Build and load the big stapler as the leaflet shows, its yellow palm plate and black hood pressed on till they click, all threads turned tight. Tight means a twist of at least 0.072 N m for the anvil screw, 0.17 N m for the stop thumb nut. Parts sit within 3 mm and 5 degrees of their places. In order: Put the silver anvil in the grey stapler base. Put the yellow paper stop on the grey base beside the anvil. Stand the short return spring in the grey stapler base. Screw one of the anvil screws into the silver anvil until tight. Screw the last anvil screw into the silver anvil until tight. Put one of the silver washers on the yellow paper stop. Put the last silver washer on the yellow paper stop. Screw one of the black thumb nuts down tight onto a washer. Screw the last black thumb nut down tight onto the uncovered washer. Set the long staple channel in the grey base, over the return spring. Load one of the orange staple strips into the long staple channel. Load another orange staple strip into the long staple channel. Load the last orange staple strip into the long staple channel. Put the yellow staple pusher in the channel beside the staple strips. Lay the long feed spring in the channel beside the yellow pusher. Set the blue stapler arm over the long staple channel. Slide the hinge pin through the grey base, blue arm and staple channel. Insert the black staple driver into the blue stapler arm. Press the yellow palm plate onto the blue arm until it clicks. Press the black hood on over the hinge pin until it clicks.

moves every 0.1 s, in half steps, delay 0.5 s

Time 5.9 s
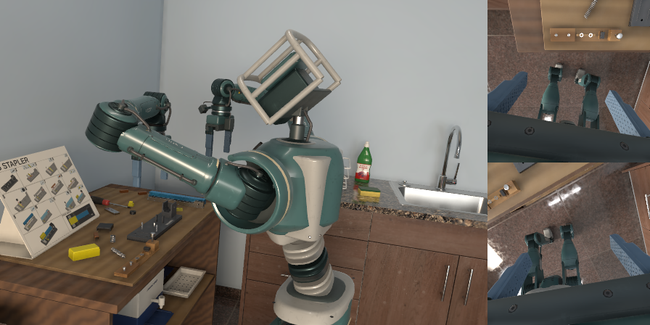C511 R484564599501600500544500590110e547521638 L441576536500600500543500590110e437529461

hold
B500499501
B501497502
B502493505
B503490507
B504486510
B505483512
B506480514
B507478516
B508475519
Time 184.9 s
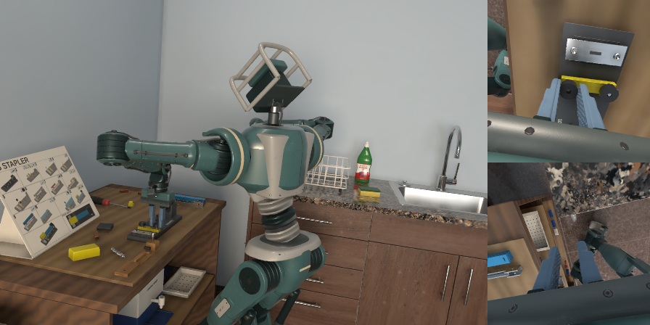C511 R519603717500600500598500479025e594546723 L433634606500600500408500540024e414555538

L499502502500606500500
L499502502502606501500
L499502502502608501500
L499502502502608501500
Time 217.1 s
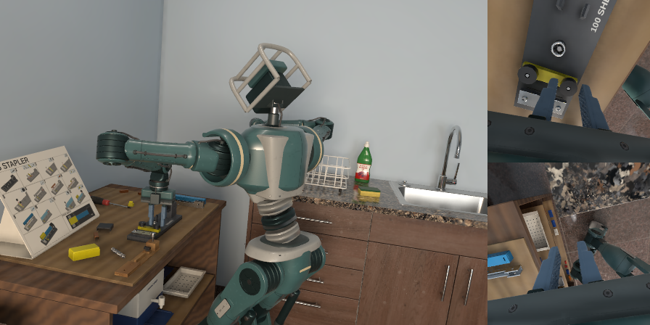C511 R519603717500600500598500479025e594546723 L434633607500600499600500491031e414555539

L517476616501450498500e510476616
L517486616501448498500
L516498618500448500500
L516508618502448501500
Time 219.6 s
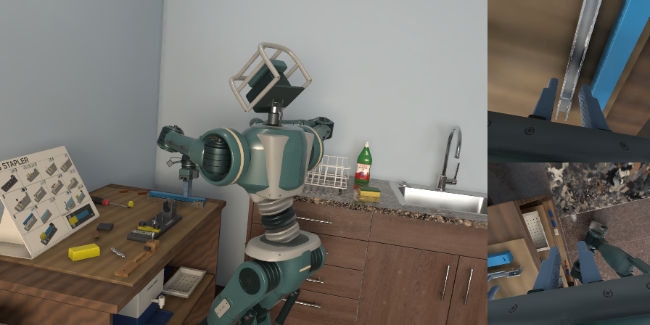C511 R519603717500600500598500479025e594546723 L447633702500600500521500598031e439559630

L500514500
hold
hold
L498500499500500500469
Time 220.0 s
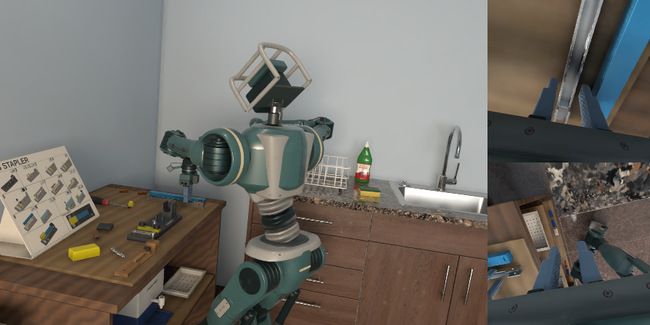C511 R519603717500600500598500479025e594546723 L447639703500600498521502598031e441563632

hold
hold
hold
hold
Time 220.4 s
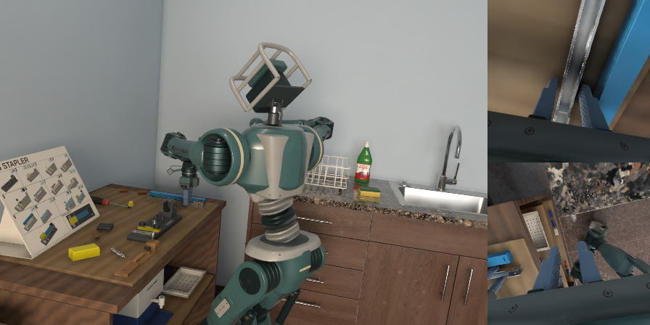C511 R519603717500600500598500479025e594546723 L447641703500600498521502598031e442565632

hold
hold
hold
L499490494500496500500
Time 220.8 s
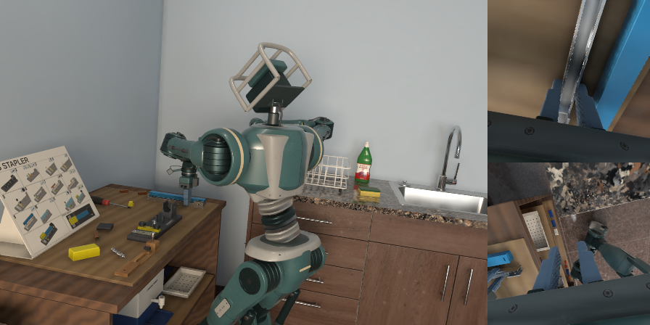C511 R519603717500600500598500479025e594546723 L447641703500600498521502598020e442565632

L498478486500490500500
L492462467502478501500
L487450443499464502500
L481444424499450502500
L480444414500442500500
L481444407500438500500
L479448406497438500500e455438418
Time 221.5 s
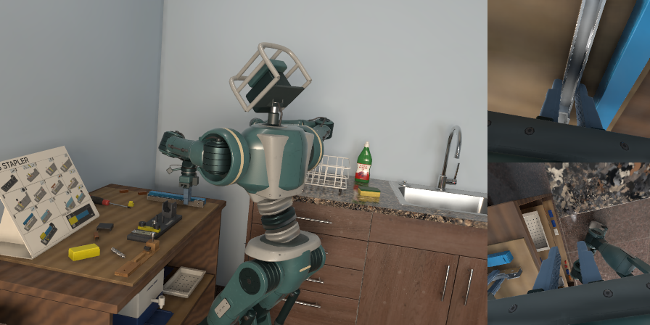C511 R519604717500600500598500479025e594546723 L447639702500600498517502598020e440563631

L479454406497438500500
L481460407499438502500
L481474407499438502500
L479488406500438500500
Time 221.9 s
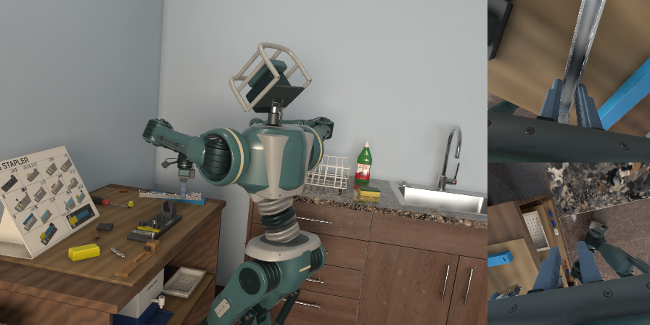C511 R519603717500600500598500479025e594546723 L444628687500600499482501598020e426551618

L479498406498436499500
L480506409497438500500e487486419
L482516423499448502500e494492434
L486520438499458502500
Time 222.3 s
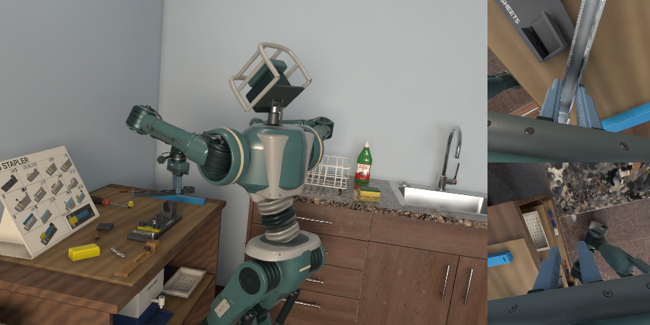C511 R519603717500600500598500479025e594546723 L439618666500600500440500580020e417539599

L492520460497472500500
L495518479497486500500
L499510492
hold
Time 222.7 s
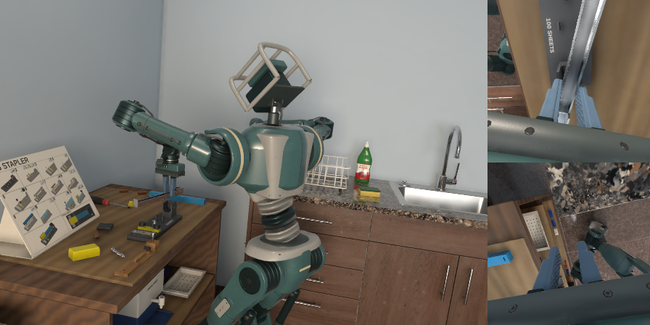C511 R519603717500600500598500479025e594546723 L435618646501600500410501543020e413535580

hold
hold
L499504502
L500512503
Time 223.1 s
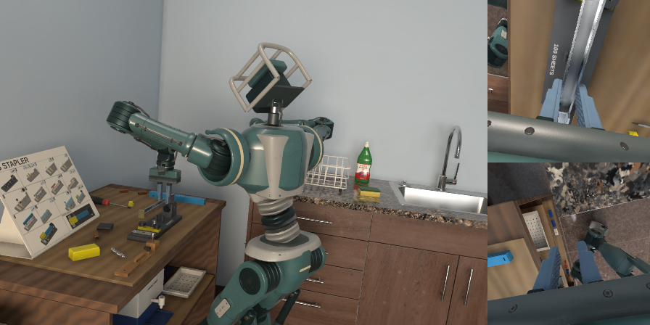C511 R519603717500600500598500479025e594546723 L433622637500600500402500522020e412536572

L500518503
L499522504500500503500
L499524504
L500520503
L499516502
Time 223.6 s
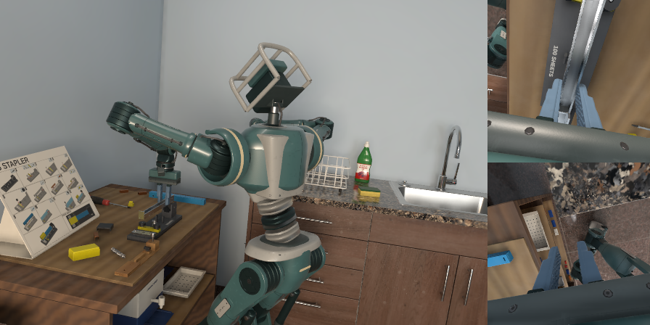C511 R519603717500600500598500479025e594546723 L433623637500600500402500522020e412537572

L500514500e494518498
L502510501e494522498
L500506503e496516499
L500504503
